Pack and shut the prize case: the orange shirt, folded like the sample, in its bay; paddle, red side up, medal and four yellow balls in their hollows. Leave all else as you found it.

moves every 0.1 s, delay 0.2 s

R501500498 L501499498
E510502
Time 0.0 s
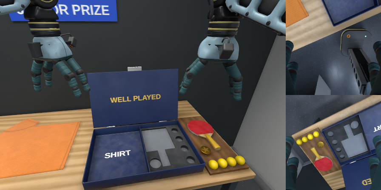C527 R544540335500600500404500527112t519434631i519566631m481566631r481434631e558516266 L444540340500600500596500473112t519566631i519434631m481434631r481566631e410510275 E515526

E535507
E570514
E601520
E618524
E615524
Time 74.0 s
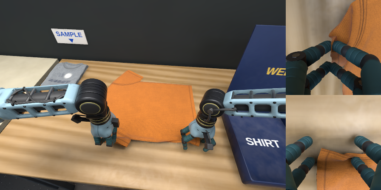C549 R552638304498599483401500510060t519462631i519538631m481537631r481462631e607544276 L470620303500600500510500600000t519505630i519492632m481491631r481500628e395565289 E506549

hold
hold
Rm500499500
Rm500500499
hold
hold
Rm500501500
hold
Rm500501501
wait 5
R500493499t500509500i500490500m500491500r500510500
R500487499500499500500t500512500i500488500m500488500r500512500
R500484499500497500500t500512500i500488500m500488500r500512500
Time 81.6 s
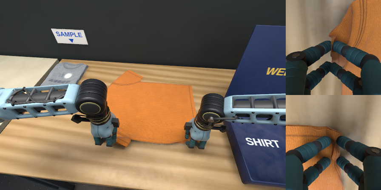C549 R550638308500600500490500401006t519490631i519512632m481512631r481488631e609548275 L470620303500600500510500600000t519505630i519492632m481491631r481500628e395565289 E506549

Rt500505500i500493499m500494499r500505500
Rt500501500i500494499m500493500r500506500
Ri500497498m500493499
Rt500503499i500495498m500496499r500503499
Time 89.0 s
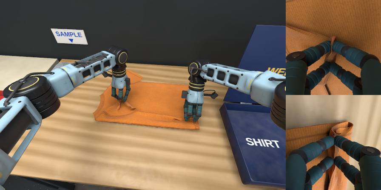C549 R553635333495588453492453412000t519494631i519508632m481508633r481493632e583559292 L475633361499599487543513589000t519505630i519492632m481491631r481500628e431569305 E506549

L500506501
R500501500 L500505501
L500504500
hold
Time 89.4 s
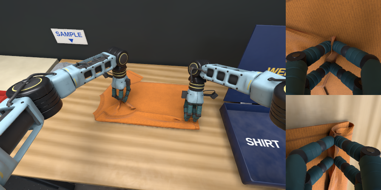C549 R553636333495588453492453412000t519494631i519508632m481508633r481493632e582560292 L475635362499599486543513589000t519505630i519492632m481491631r481500628e433570305 E506549

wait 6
Rt500527482i500459467m500460467r500539469 Lt499474483i500541467m500538470r500469474
Rt500514491i500474482m500474482r500525483 Lt499487492i500526482m500524484r500484488
Rt500494498i500500495m500500495r500499496 Lt499506499i500500496m500500497r500508500
Rt500484500i500514499m500514498r500486499 Lt499516501i500487499m500487500r500521503
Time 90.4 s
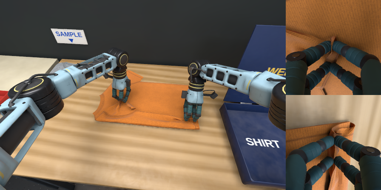C549 R553636333495588453492453412000t519494631i519508632m481508632r481493632e582560292 L475636362499599487543513589000t519506630i519492632m481491631r481500628e433570305 E506549

Rt500483501i500516499m500516499r500484500 Lt500518502i500485499r500520503
Ri500514501m500514501 Li500486501
Rt500496501i500506501m500506501r500494501 Lt500504500i500494500
Rt500500501i500501501m500501501r500499501
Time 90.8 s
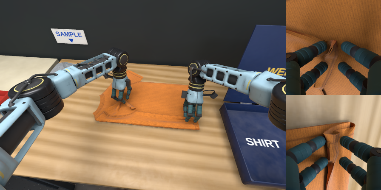C549 R553636333495588453492453412024t519479631i519520630m481520630r481481630e582560292 L475636362499599487543513589024t518521631i519481631m481481631r481518631e433570305 E506549

R500499499501500500500t500502499i500497499m500496499r500504499 L500500499t500499500
R501499500t500508498i500488497m500488497r500512497 L500499500i500501500
R501499501502500500500t500509497i500486496m500486496r500514496 L501499502501500500500
R501498503503500500500t500505499i500492498m500492498r500508498 L502498504502500500500
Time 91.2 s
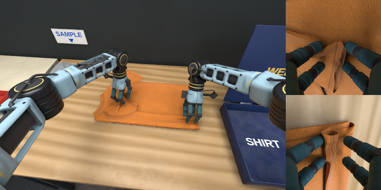C549 R553636333495588453492453412026t519479631i519521630m481521631r481480631e582560292 L475636362499599487543513589029t519523631i519477631m481479631r481522631e433570305 E506549

R500498505505500499500t500502500i500498500m500498500r500502500 L503498505503500500500
R500498506505500499500t500500501i500502501m500502501r500498501 L503497505504500500500
R500498507506500499500t500499501i500503502m500503502r500497502 L503497506504500500500
R501498507506500500500t500493502i500510503m500510503r500489503 L503497507505500500500
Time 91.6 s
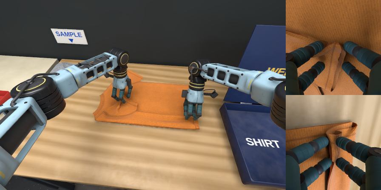C549 R553636335496590456491456411010t519485629i519512628m481511628r481489628e583559292 L475635363499599488543511590028t519522631i519478631m481479631r481522631e435570306 E506549

R501498508506500500500r500490502 L503497508505500499500
R501498508506500500500i500507501m500507501 L504497508505500499500
R501496507506500499500t500498500 L503496506504500499500
R501493505506500499500 L502494503503499500500e503494502
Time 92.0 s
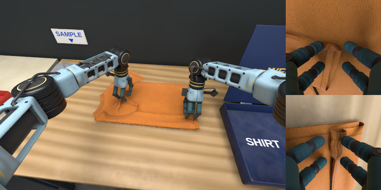C549 R554635338496593463491462408025t519479631i519520631m481520631r481479631e583558291 L477635367500600494543506590028t519522631i519478631m481479631r481522631e435569306 E506549

R501489504506500499500 L500489500502496500500
R501482503507500500500 L499483498502493500500
R500477504509500500500e511481496 L498478497501491500500e494495501
R501474505510500499500 L497475497501490500500e493491501
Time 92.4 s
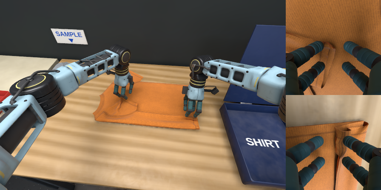C549 R554633340497595468491468406027t519478631i519522631m481522631r481478631e585556291 L477633368500600496541503591028t519522631i519478631m481479631r481522631e435568306 E506549

R501473505510500499500 L498474497501490500500e494490501
R501472506510500499500 L497473497501490500500e493488501
R501472506510500499500 L498473497501490500500
R501472505511500499500 L498473496501489500500
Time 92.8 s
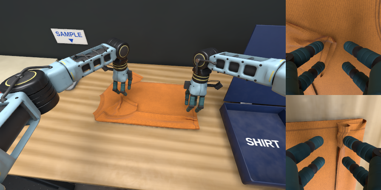C549 R554625342498598479491479403027t519478631i519522631m481522631r481478631e589549289 L477625368500600498531502595028t519522631i519478631m481479631r481522631e432565306 E506549

R501472505511500499500 L498473496501489500500
R501472505511500499500 L498473496501489500500
R501474505509500499500 L498475497501490500500
R500479504508500500500 L498479498500492500500
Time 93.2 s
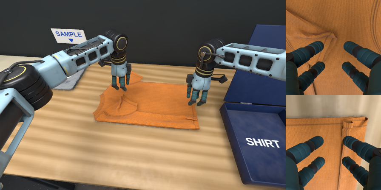C549 R555616345499600491491491401027t519478631i519522631m481522631r481478631e594543286 L476616367500600499519500598028t519522631i519478631m481479631r481522631e429561306 E506549

R500485503 L499485498500494500500
R500491501503500500500
hold
hold
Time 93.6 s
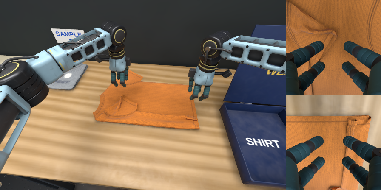C549 R555610347499600499490499400027t519478631i519522631m481522631r481478631e596539284 L476610366500600500510500599028t519522631i519478631m481479631r481522631e427559306 E506549

hold
R500500499
B504503498
B513508492
B525514485
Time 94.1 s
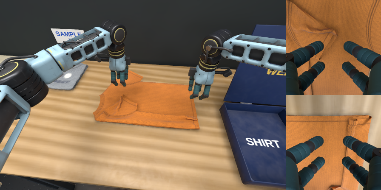C549 R555609347500600500490500400027t519478631i519522631m481522631r481478631e596539284 L476609367500600500510500600028t519522631i519478631m481479631r481522631e427558307 E506549

B535519480
B543524476
B548527472
B550528471
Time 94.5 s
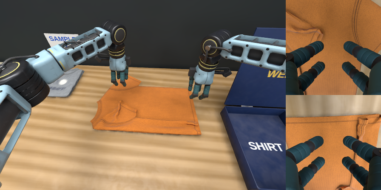C549 R555610347499600500490500400027t519478631i519522631m481522631r481478631e596539284 L476610367500600500510500600028t519522631i519478631m481479631r481522631e428559307 E506549

B548526472
B544524474
B537520478
B527516484
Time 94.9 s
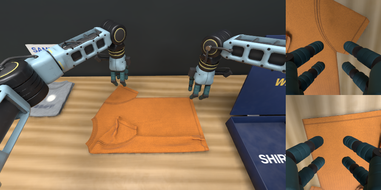C549 R555609346500600500491500400027t519478631i519522631m481522631r481478631e597539283 L476610366500600500510500600028t519522631i519478631m481479631r481522631e428558306 E506549

B516510490
hold
hold
hold
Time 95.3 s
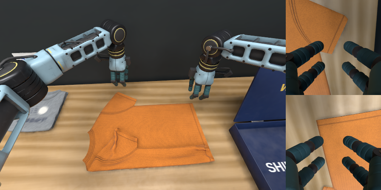C549 R555609346500600500491500400027t519478631i519522631m481522631r481478631e597538282 L476610366501600500510500600028t519522631i519478631m481479631r481522631e427558305 E506549

hold
hold
hold
hold
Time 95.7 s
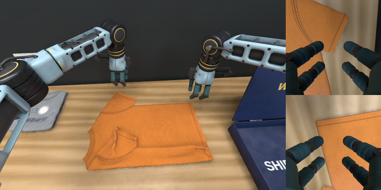C549 R555609347499600500490500400027t519478631i519522631m481522631r481478631e596539284 L476609367500600500510500600028t519522631i519478631m481479631r481522631e427558307 E506549

hold
hold
hold
hold
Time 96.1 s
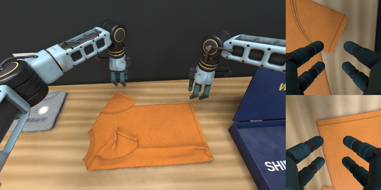C549 R555609347500600500490500400027t519478631i519522631m481522631r481478631e596539284 L476609366500600500510500600028t519522631i519478631m481479631r481522631e427558307 E506549

hold
E500508
E500520
E500526
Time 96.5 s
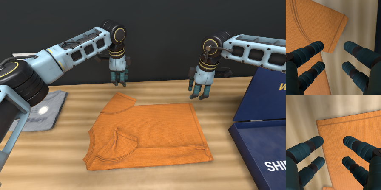C549 R555609347500600500490500400027t519478631i519522631m481522631r481478631e596539283 L476609366500600500510500600028t519522631i519478631m481479631r481522631e427558306 E506549

E500521
hold
hold
hold
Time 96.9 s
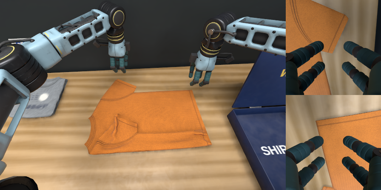C554 R555608348500600500490500400027t519478631i519522631m481522631r481478631e596537285 L476608368500600500510500600028t519522631i519478631m481479631r481522631e427557308 E506554

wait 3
R499502501 L499502499500501500500m500502500r500498500
R499505503500499500500 L499505499t500496499i500507499m500508498r500492498
R498510505500497500500 L498510499500503500500t500500501i500500501m500501500r500499500
R498513508500496500500 L498514500500504500500t500495499i500507498m500508498r500492498
R498517509501496500500 L497518500500505500500t500500501i500498501m500497501r500503501
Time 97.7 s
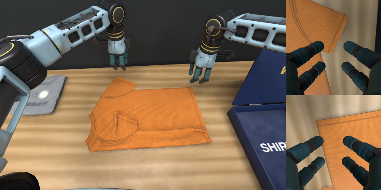C555 R555608349500600500491499400027t519478631i519522631m481522631r481478631e595538286 L475608368500600500511500599023t519521630i519481630m481482631r481518630e427557308 E506554

R498520510501495500500 L497521500500505500500r500503501
R498521510501495500500 L497522500500506500500t500502500i500497501m500495501
R498522509500495500500 L498522499501506500500
R498522508501495500500 L498523499501506500500
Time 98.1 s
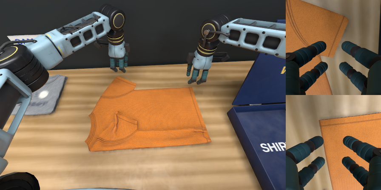C555 R554614352499600500496500400027t519478631i519522631m481522631r481478631e592541288 L475614368500600500516500599023t519520631i519481631m481481631r481519631e428560307 E506554

R498522506501495499500 L498522499501506500500
R498522504501495499500 L498523499500506500500
R499522503501495500500 L499522499500506500500
R499523501500496500500 L499522499500505500500
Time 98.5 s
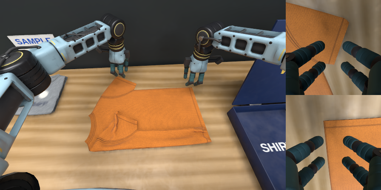C555 R554622355500600500502500400027t519478631i519522631m481522631r481478631e589546290 L474622368500600500523500597025t519521631i519480631m481480631r481520631e428563307 E506554

R500523500500497500500 L500522499
R500522499 L500521499
R500520499 L500519499
R500516498 L500516498
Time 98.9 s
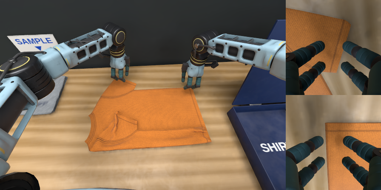C555 R553628356500600499506499400027t519478631i519522631m481522631r481478631e588549291 L474628368500600500527500596025t519521631i519480631m481479631r481520631e429566307 E506554

R500512499 L500511498
R500508499 L499508498
R500506499 L500506499
R500504499 L500504499
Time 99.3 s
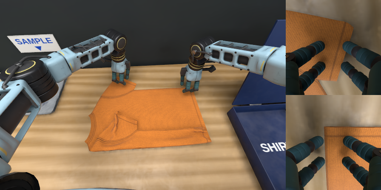C555 R554634356500600499506499400027t519478631i519522631m481522631r481478631e587552292 L474634368500600500528500596025t519521631i519480631m481479631r481520631e430568306 E506554

R500503499 L500503499
R500502499
L499501499
R500501499
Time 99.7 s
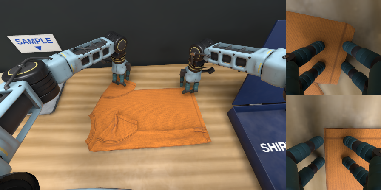C555 R554636356500600500506500400027t519478631i519522631m481522631r481478631e586553292 L474636369500600500528500596025t519521631i519480631m481479631r481520631e431569306 E506554

Lt500500501
hold
Li500499500
hold
Rm500501500
R500500498t500505500i500496500m500495500r500505500 L499501498t500494500i500505500m500505500r500495500
R500500497 L499501497
R500500496t500505500i500496500r500505500 L499501496t500494500i500505500m500505500r500495500
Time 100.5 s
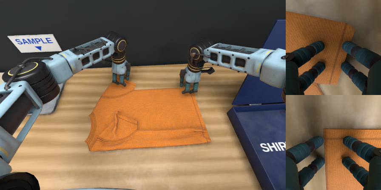C554 R554636356500600500506500400027t519478631i519522631m481522631r481478631e586553292 L474636369500600500528500596024t519520631i519479631m481479631r481520631e431569306 E506554

R500501495t500505500i500496500m500495500r500505500 L498501495t500494500i500505500m500506500r500495500
R500501495t500505500i500496500m500495500r500505500 L498501495t500494500i500505500r500495500
R500500495t500505500i500496500r500505500 L498502495t500494500i500505500m500506500r500495500
R500500496t500505500i500496500m500496500r500505500 L499502495t500494500i500505500m500506500r500495500
